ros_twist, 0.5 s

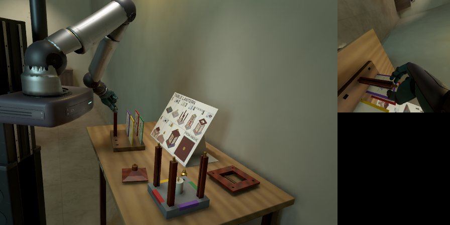R 116 483 975, 56 25 -79, -41 91 0, 26, tips 15 26 124, 24 67 125, 6 67 125, -10 40 66, -22 39 59. Base. Camera 507 -671 1294, -8 96 -26, 99 10 7

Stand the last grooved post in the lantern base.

twist: {linear: {x: 0.001, y: -0.001, z: -0.010}, angular: {x: 0.00, y: 0.00, z: 0.00}}
gripper: {position: 0.010}
thumb: {thumb_x: 0.000, thumb_y: 0.011, thumb_z: 0.000}
index: {index_x: 0.000, index_y: -0.015, index_z: 0.000}
middle: {middle_x: 0.002, middle_y: -0.016, middle_z: 0.000}
ring: {ring_x: 0.000, ring_y: 0.000, ring_z: 0.000}
little: {little_x: 0.000, little_y: 0.000, little_z: 0.000}
cmd_vel: {linear: {x: 0.000, y: 0.000}, angular: {z: 0.000}}
